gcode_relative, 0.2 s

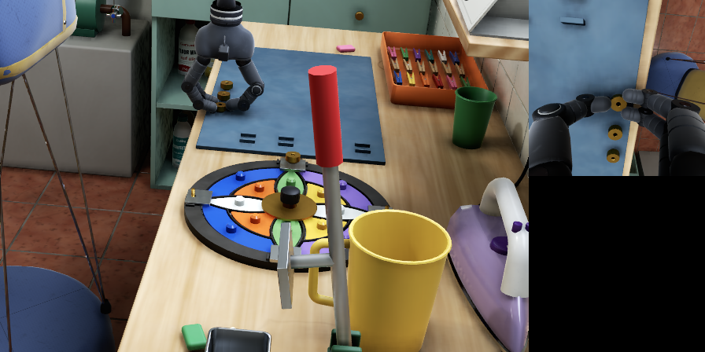R 538 -52 853, 0 0 -100, -99 -14 0, 15, tips 0 -20 157, 15 17 159, -15 17 160. Base. Camera 869 -1579 1522, -14 88 -46, 98 19 7

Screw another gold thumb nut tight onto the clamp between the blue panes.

G91 G1 X0.0 Y0.0 Z0.0 A0.0 B0.0 C0.0 S0.2
